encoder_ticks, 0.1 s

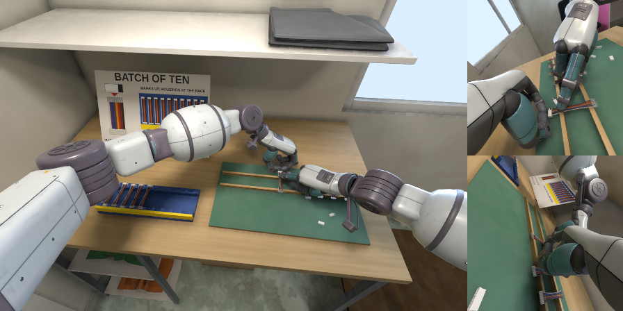R joints 52 65 -54 117 35 -28 3, 656 -238 18, 45 -3 -89, 55 79 26, 0, tips 44 96 117, 40 137 150, 8 49 80. L joints 90 15 -82 71 98 -52 -37, 734 -171 8, -12 -8 -99, -13 99 -7, 0, tips 24 -48 133, 28 -65 135, 9 -54 92. Torso joints 468. Base. Head 0 46. Camera 200 0 630, 70 0 -71, 0 -100 0
2643,2786,1436,3383,2448,1729,2079,0,44,96,117,40,137,150,8,49,80,3071,2224,1110,2857,3158,1457,1626,0,24,-48,133,28,-65,135,9,-54,92,468,0,0,2048,2047,2568

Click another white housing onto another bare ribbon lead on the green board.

2662,2770,1417,3375,2451,1673,2059,0,45,96,118,44,119,154,8,49,80,3071,2224,1111,2854,3159,1455,1623,0,24,-50,132,28,-63,134,9,-54,88,468,0,0,2048,2047,2568
